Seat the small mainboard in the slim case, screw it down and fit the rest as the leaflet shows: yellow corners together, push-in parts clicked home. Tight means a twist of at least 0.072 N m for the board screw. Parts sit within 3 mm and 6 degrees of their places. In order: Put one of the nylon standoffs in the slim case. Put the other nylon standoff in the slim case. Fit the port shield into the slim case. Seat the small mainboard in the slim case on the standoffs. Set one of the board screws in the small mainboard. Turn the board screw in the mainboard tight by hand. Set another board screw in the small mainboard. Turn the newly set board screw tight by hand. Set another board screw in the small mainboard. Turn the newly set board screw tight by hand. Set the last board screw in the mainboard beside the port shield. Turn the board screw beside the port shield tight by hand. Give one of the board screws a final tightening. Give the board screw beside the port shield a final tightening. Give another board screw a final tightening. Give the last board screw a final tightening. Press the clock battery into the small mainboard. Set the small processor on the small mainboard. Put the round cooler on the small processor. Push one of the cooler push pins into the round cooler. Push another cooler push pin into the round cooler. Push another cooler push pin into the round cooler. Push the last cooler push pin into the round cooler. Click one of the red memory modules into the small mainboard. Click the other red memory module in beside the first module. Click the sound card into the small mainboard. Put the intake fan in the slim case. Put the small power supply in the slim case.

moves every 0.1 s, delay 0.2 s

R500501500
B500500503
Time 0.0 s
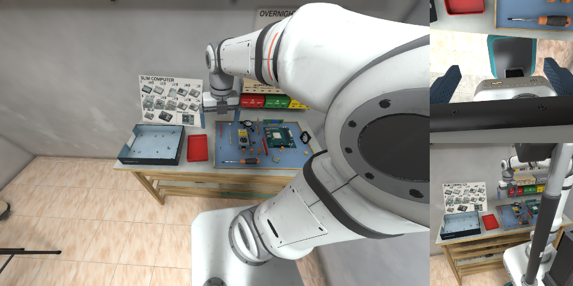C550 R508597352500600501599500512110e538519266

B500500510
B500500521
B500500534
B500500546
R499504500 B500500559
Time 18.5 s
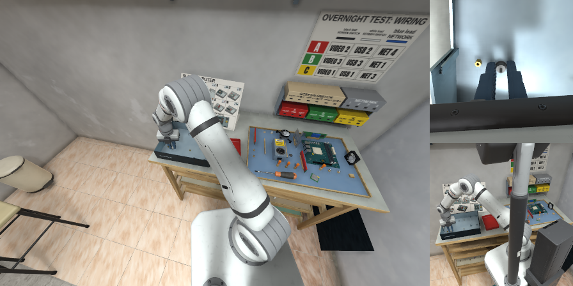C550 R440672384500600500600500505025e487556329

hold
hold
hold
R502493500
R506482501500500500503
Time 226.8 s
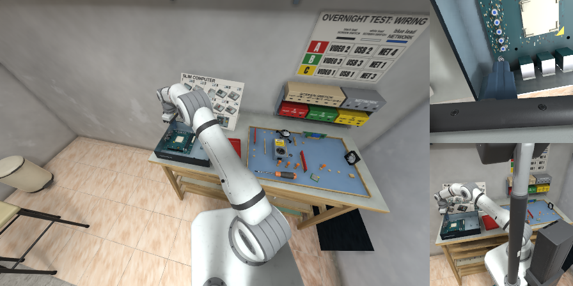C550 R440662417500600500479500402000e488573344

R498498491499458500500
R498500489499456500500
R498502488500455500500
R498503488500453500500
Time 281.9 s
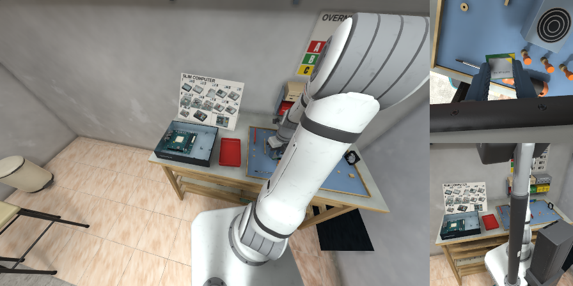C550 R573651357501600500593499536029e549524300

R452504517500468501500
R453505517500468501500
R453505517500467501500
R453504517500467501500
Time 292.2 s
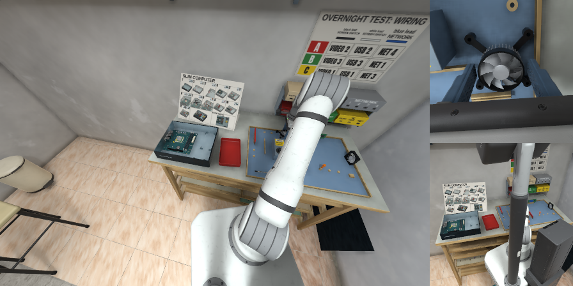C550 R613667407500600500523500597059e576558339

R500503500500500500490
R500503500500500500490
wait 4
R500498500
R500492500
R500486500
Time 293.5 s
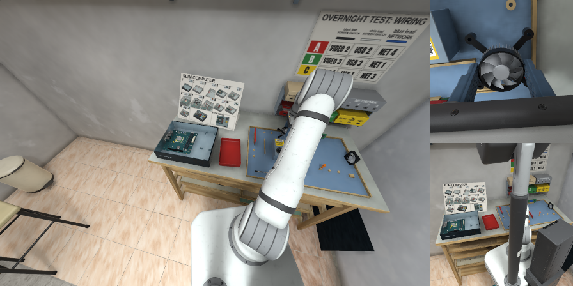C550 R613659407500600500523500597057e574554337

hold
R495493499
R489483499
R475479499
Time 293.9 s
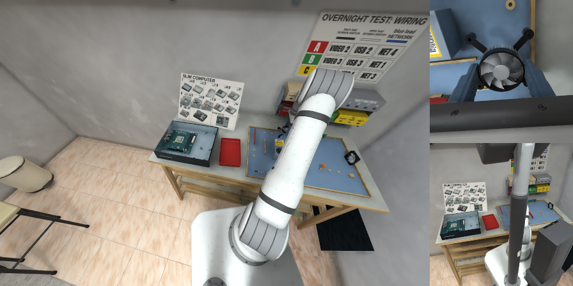C550 R613659407500600500523500597057e574554336

R462481498
R453485498
R448490498
R446495498
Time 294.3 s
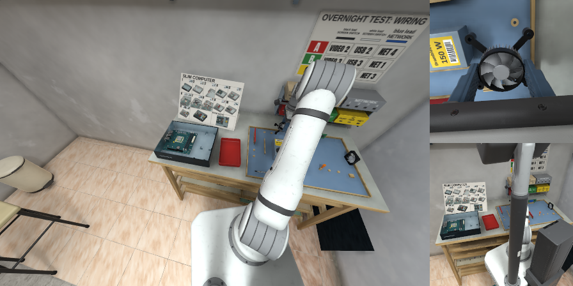C550 R601649406500600500523500597057e565545332

R446498498
R446500497
R445501497
R445502498
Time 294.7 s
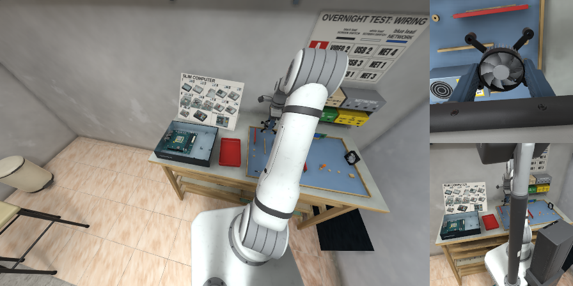C550 R577646405500600500523500597057e553540329

R446503498
R446503497
R446503497
R445503498500499500500
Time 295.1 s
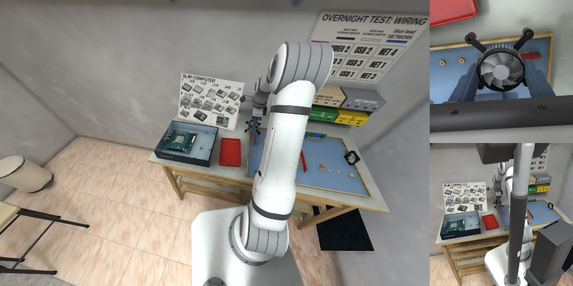C550 R551645404500600500523500597057e543537327

R445503498
R446503497
R446503497
R446503498
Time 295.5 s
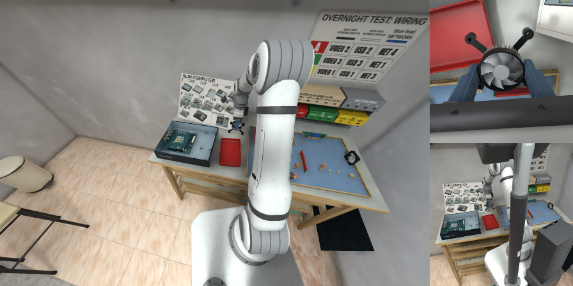C550 R530645403501600500522500598057e533536326

R445504498
R445504498
R446504498
R446504498
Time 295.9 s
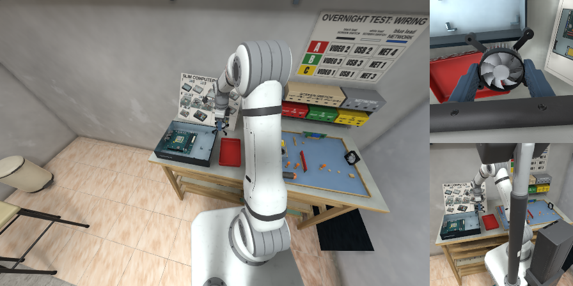C550 R506645402501600500522500598057e522538326

R446504498
R445505498
R445507498
R446509497
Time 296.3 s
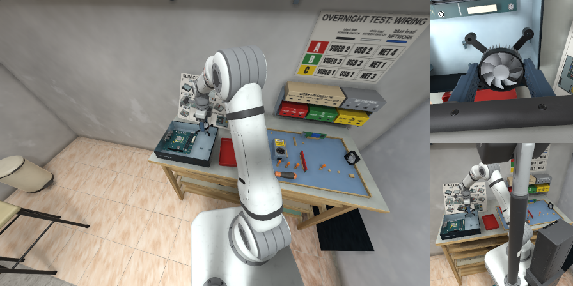C550 R482646401500600500522500598057e511541328

R447511498
R451516498
R457520498
R471522499
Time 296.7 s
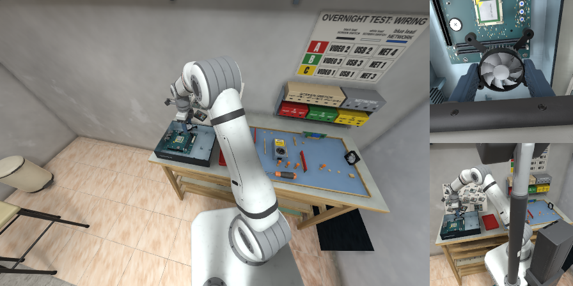C550 R459649400500600500522500598057e500549331

R485520499
R495514499
hold
hold
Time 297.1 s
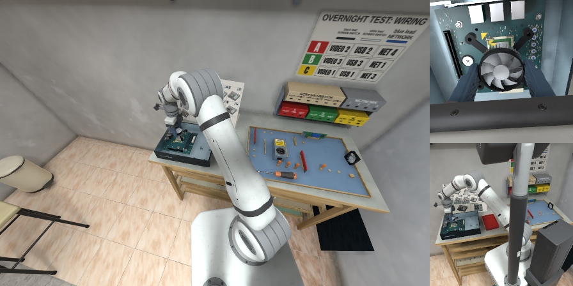C550 R448656400500600500522500598057e494554333

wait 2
R500503500
R500507500
R501515501
R501520501
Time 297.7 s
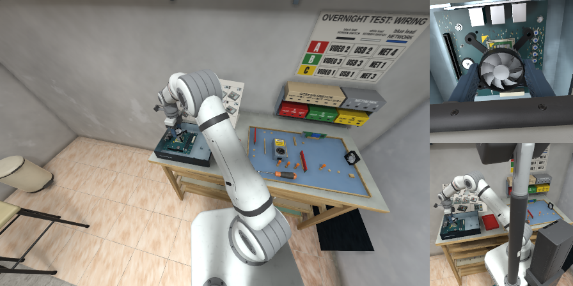C550 R448656400500600500522500598057e494554333

R501520500
R501515499501499500500
R500510499
R500507500500500500500
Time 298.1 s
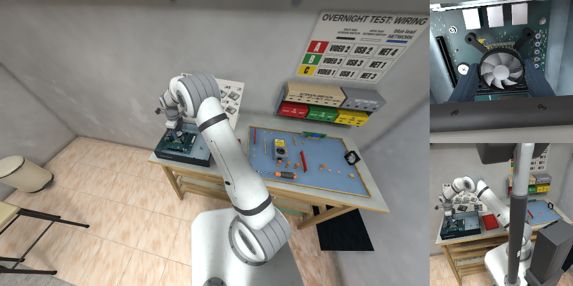C550 R448663400500600500522500598057e493557335

R500507500
R500506500
hold
R500504500
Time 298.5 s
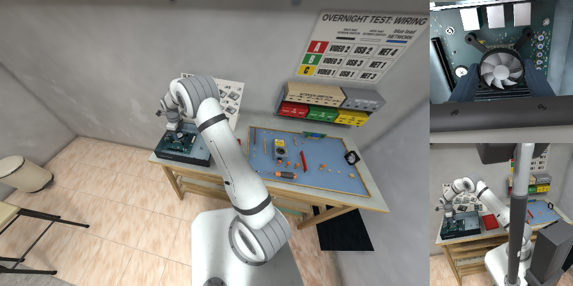C550 R448665400500600500521500598057e492557335

hold
hold
R500504500500500500515
R500504500500500500508
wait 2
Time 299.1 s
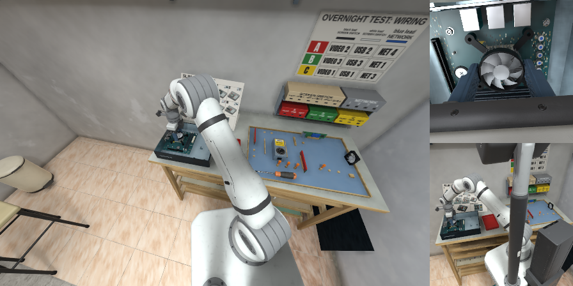C550 R448665400500600500521500598064e492557335

hold
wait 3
R503492499
R508481497500500500460
R522477493500500500460
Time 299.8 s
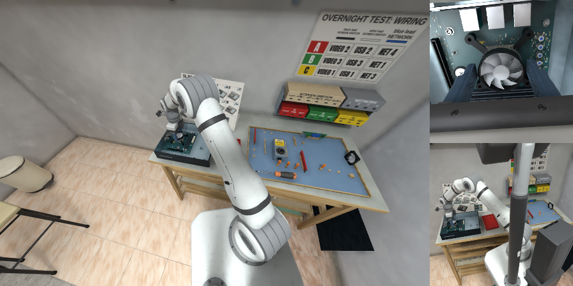C550 R449663400500600500521500598065e493556335

R536482488500500500460
R547491485500500500460
R552499483
R553503482
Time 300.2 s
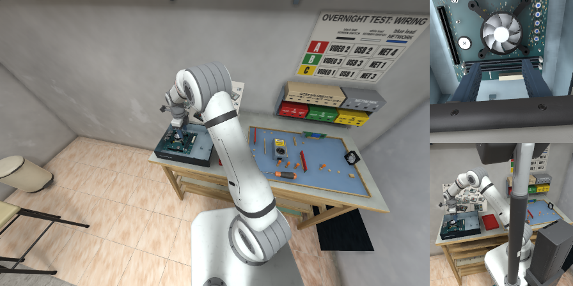C550 R465654395500600500521500598039e502546329

R553504482
R554504482
R554503482
R554503482
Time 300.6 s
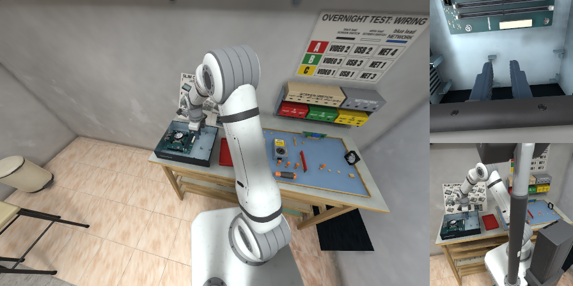C550 R489654387499600500521500598022e514537323

R553504482
R553504483
R553503483
R554503482
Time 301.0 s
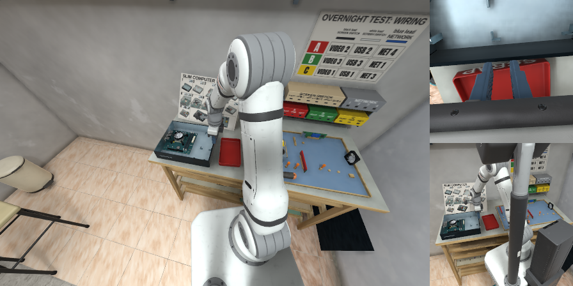C550 R509654380499600500521500598022e525531316

R554504482
R553504483
R553504483
R554504483
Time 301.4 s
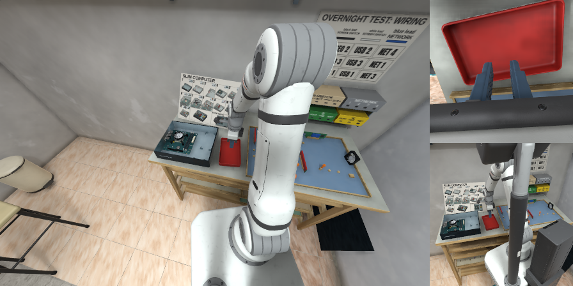C550 R535654372500600500521500598022e535527310

R554504483
R554504483
R554505483
R554506483
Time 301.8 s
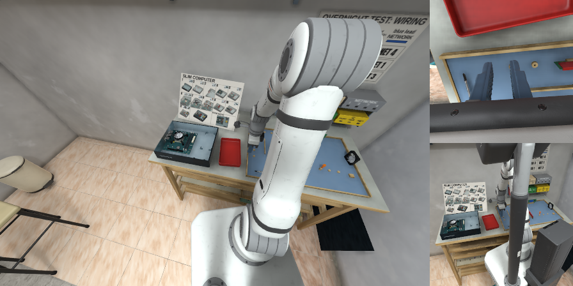C550 R555654365500600500521500598022e544526306

R553507483500500500500
R551508484
R547509485
R535512489
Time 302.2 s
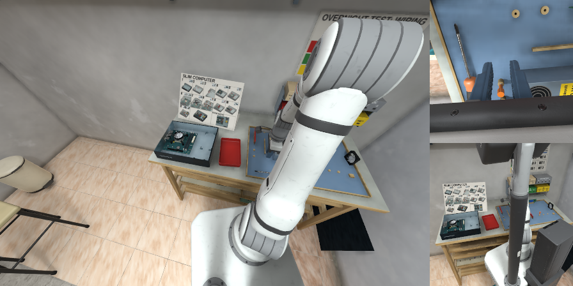C550 R578656358499600501521500598022e553526304

R523513494
R512510498
hold
hold
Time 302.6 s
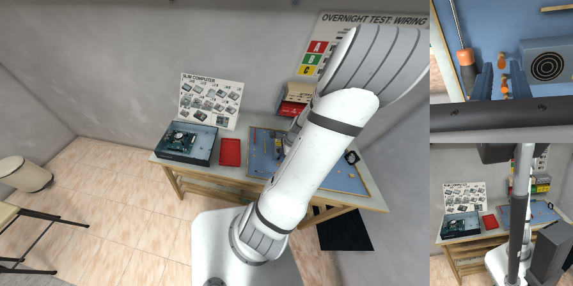C550 R589659354499600500521500598022e559528305

hold
R500511500
R501517500
R501517500
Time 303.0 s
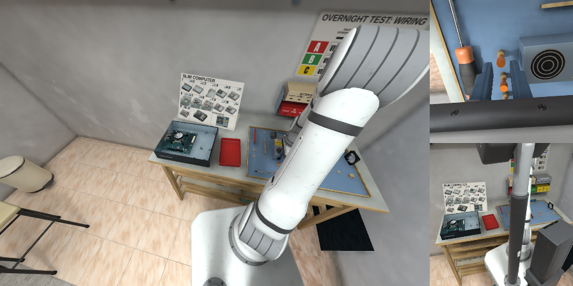C550 R589660354500600500521500598022e560528306

R500514500
hold
R500506500
hold
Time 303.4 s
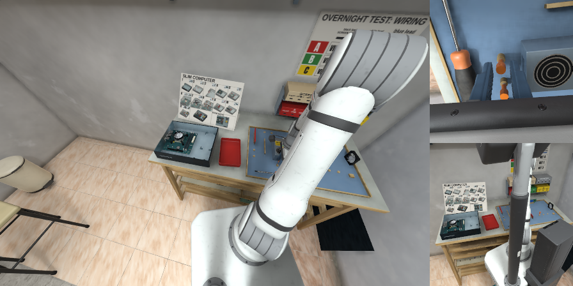C550 R589664354500600500521500598022e561530309

hold
R500504500500500500478
hold
hold
hold
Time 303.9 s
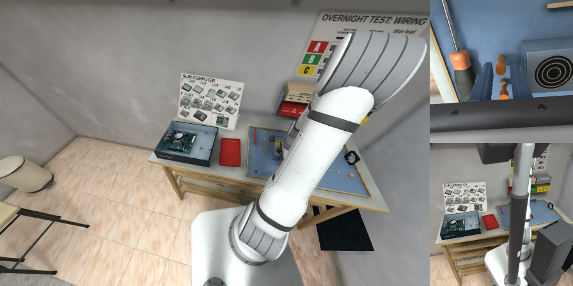C550 R589665354500600500521500598019e562530309

hold
hold
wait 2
R500498500
R500492500
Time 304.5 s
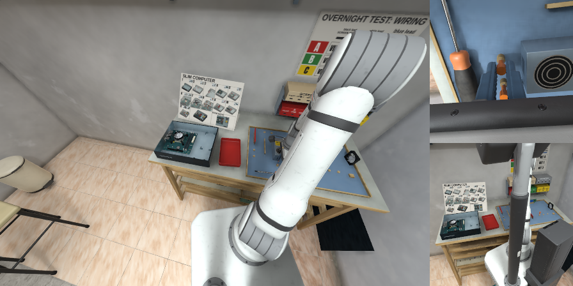C550 R589665354500600500521500598012e562530309

R500486500
R500485500
R500492500
R500500500
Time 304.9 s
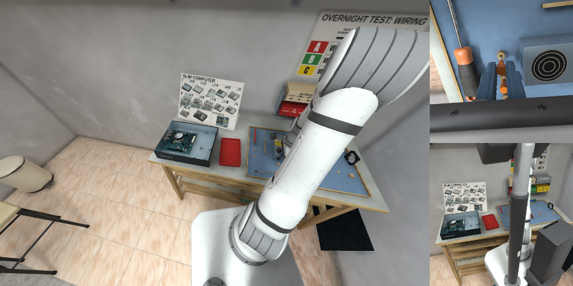C550 R589658354500600500521500598012e559528305

hold
hold
R495494501
R489484503
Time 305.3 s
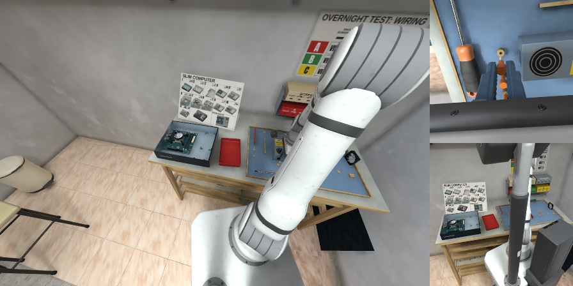C550 R589657354500600500521500598012e558527304

R475479506
R462481509
R452487512
R448492513
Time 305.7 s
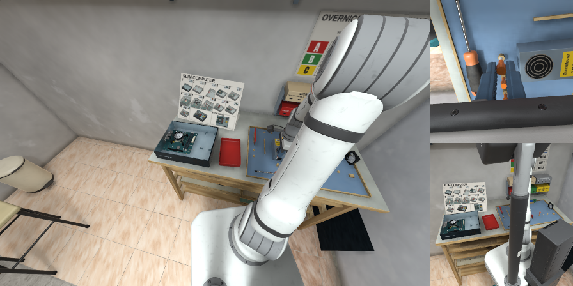C550 R579648357500600500521500598012e550524298

R446496514
R446498514
R446501514
R446503514
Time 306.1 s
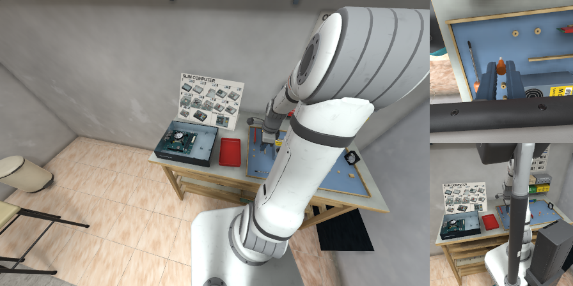C550 R556644362500600500521500598012e542522296

R445504515
R445504515
R445504515
R445504514
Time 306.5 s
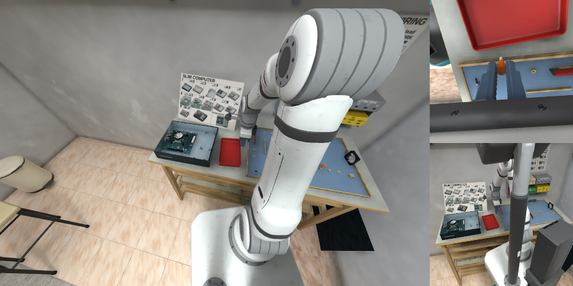C550 R530643369500600500521500598012e536523299

R445504514500500500500
R445505514
R445505515
R445505515
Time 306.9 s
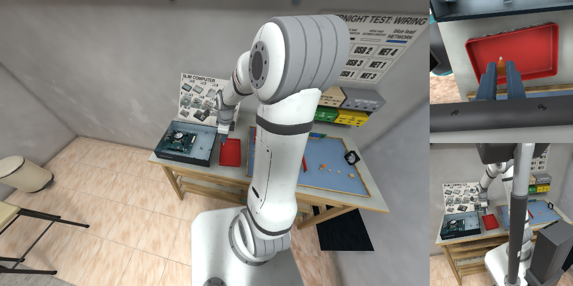C550 R506643375501600500521500598012e527526305

R445505515
R445505515
R446505515
R446505514
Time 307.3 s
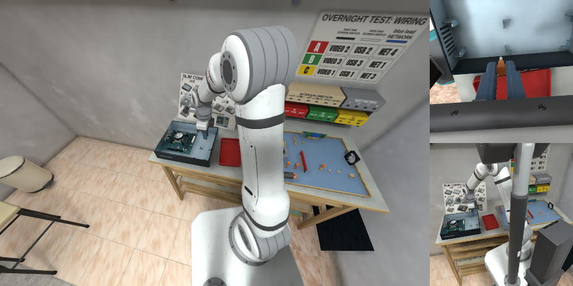C550 R486643381501600500521500598012e517531313

R445507514
R445509514
R446511514
R447513514
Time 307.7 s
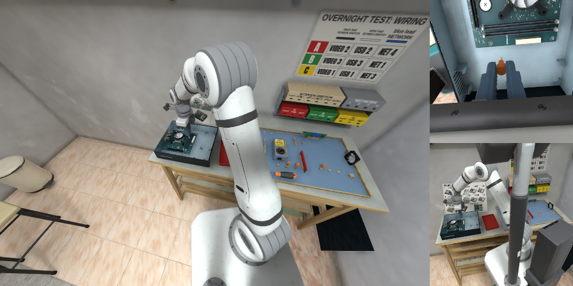C550 R462644387501600500521500598012e505538320

R451518513
R457522511
R472524507
R486523504
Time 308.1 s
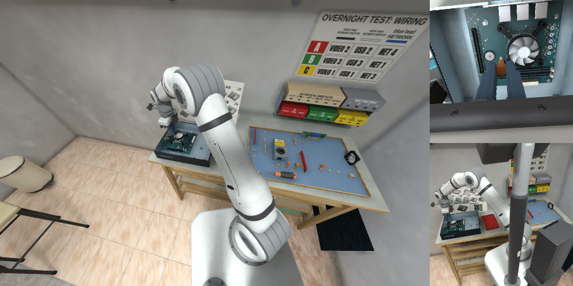C550 R441650392500600500521500598012e492550327

R495515502
hold
R500504499
hold
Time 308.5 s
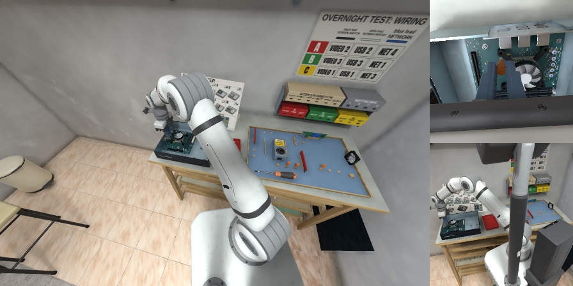C550 R437655393500600500521500598012e489554329

hold
hold
R500511500
R500517500
R500516500
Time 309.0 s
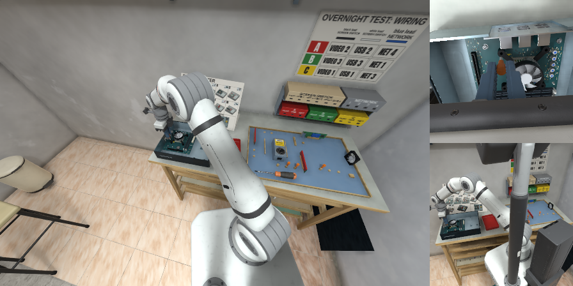C550 R437657393500600500521500598012e488555330

R500509500
R500507500
R500507500
R500506500
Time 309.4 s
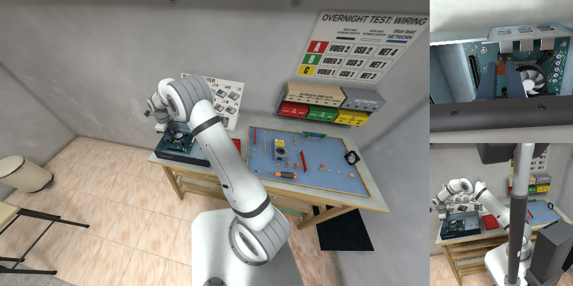C550 R437660393500600500521500598012e488556331

hold
hold
R500507500
R500510500
R500511500
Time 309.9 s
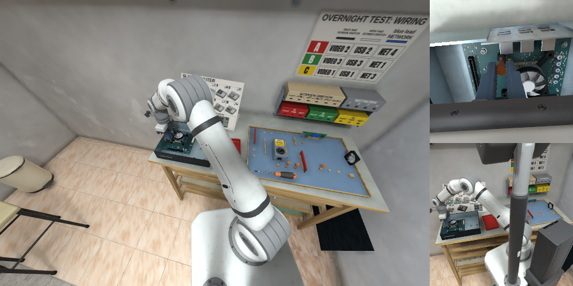C550 R437660393500600500521500598012e488556331

R500510499
R500509499
R500508500
R500509500
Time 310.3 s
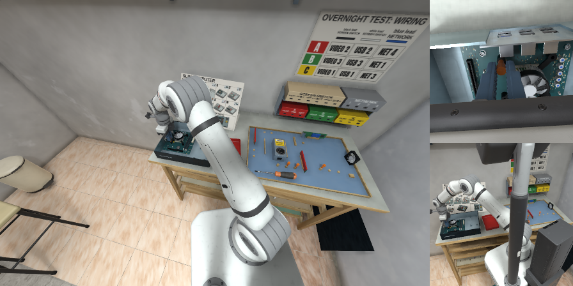C550 R437663393500600500521500598012e487557331

R500509501
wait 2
R500507501
R500505500
R500503500
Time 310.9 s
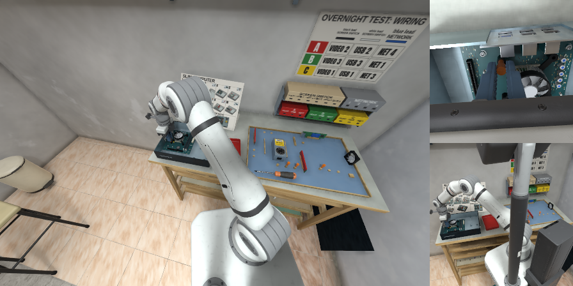C550 R437663393500600500521500598012e487558332

R500502501
hold
hold
hold
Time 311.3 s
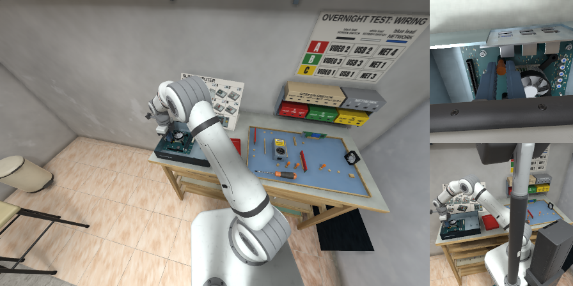C550 R437663393500600500521500598012e487557331

R500502500501500500514
R500502500501500500507
R500502500
hold
hold
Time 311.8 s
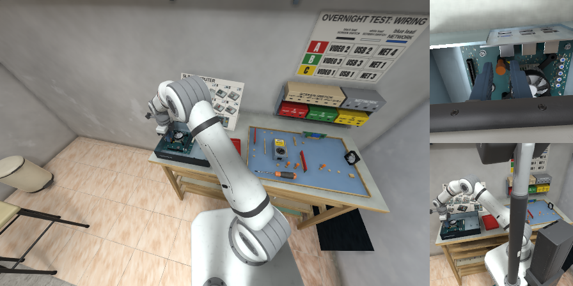C550 R437663393500600500521500598019e487557331

R500504500
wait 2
R505495498
R513486496500500500503
R528483493
R541486490
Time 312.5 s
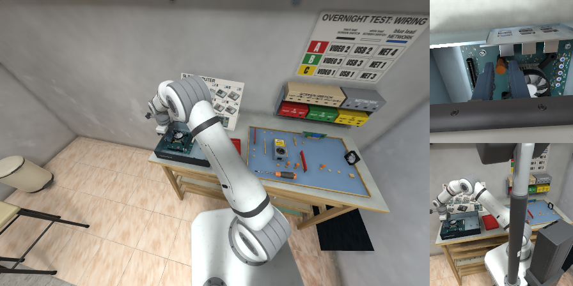C550 R439659392500600500521500598019e489554329

R549491488
R551495487
R552498486
R553500486
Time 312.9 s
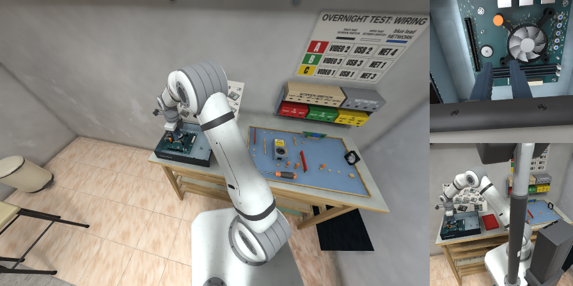C550 R456654388500600501521499598022e501542324

R553501486
R553502487
R553503487
R553504486
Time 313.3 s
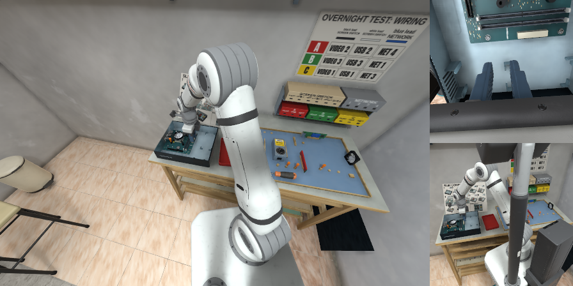C550 R479652382500600501521499598022e513534318

R553504486
R553503486499500500500
R553503487
R553504487
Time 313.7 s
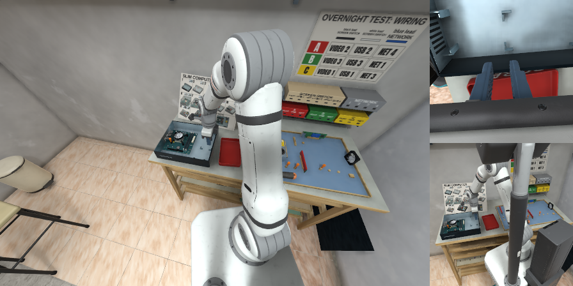C550 R502652377499600501521500598022e524529312

R552504487
R552504486
R553504486
R554504487
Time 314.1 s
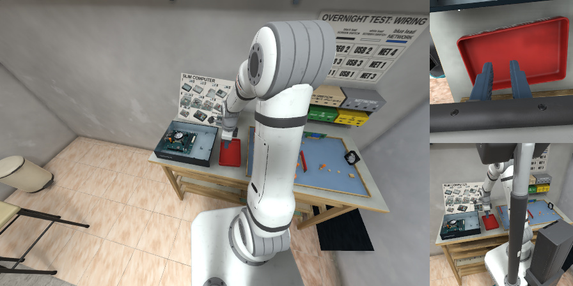C550 R525652371499600500521500598022e534526307

R553503487
R553504487
R553504487
R554504488
